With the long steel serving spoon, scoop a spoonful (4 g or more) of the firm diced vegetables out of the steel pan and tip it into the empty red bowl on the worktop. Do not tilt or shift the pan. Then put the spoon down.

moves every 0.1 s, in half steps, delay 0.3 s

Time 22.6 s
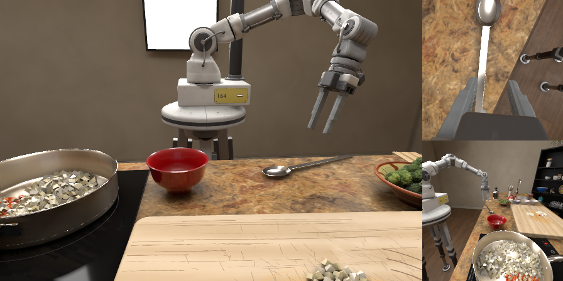C519 R570547413470594486457500590040e576457501

hold
hold
hold
hold
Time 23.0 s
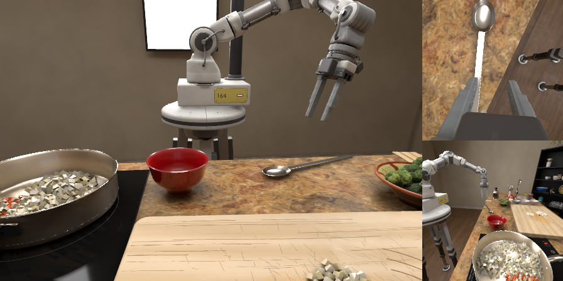C519 R569543414469594486457499590040e575455502

hold
hold
hold
hold
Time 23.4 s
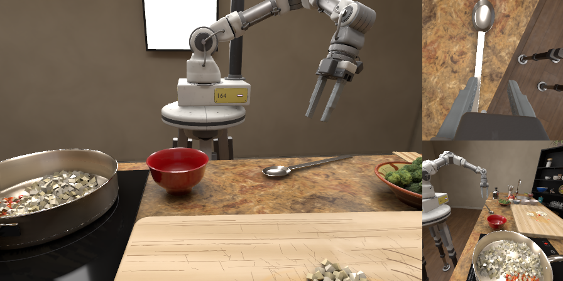C519 R569543414469594486457499590040e575455502

hold
hold
hold
hold
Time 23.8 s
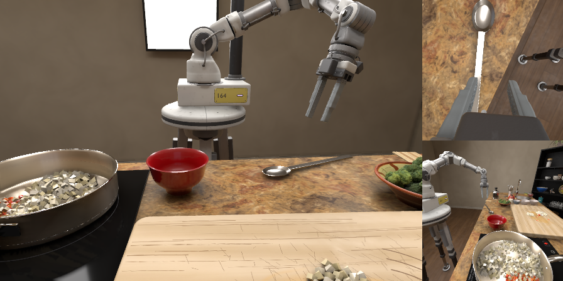C519 R569543414469594486457499590040e575455502

done
